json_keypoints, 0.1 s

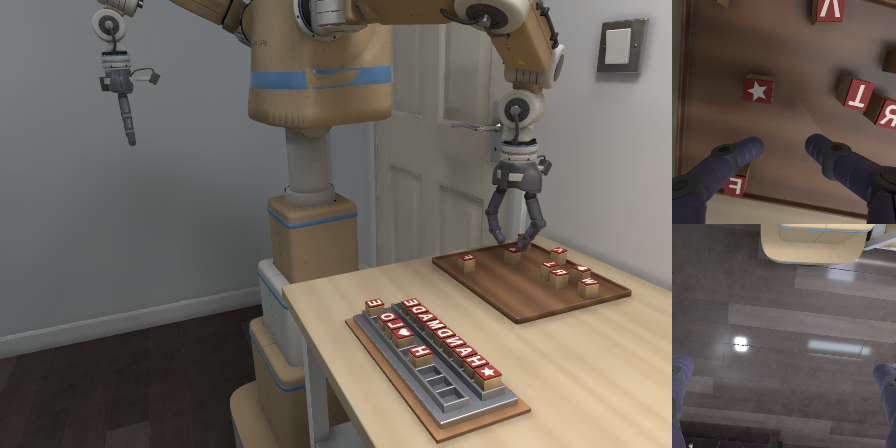R 387 -130 252, 0 0 -100, 0 100 0, 126, tips 0 -74 146, 0 74 147. L -209 473 69, 1 0 -100, -16 99 0, 29, tips 0 24 146, 0 -22 147. Base. Camera 411 1083 395, -38 -86 -33, -91 42 -5
{"right": {"points": [387.6, -129.5, 371.8, 387.2, -202.7, 251.9, 387.3, -56.6, 251.8], "thumb": [0.0, -74.4, 146.1], "index": [0.0, 73.6, 146.7]}, "left": {"points": [-210.0, 473.0, 188.7, -213.1, 497.7, 68.8, -205.0, 449.0, 68.7], "thumb": [0.0, 23.5, 146.3], "index": [0.0, -22.5, 147.0]}, "base": [0.0, 0.0, 0.000]}

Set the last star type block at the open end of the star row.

{"right": {"points": [387.2, -129.5, 371.6, 387.0, -202.6, 251.6, 387.1, -56.5, 251.5]}, "left": {"points": [-237.0, 451.8, 180.5, -237.3, 476.7, 60.4, -236.1, 426.7, 60.5], "thumb": [0.0, 23.8, 146.4], "index": [0.0, -22.8, 147.0]}}
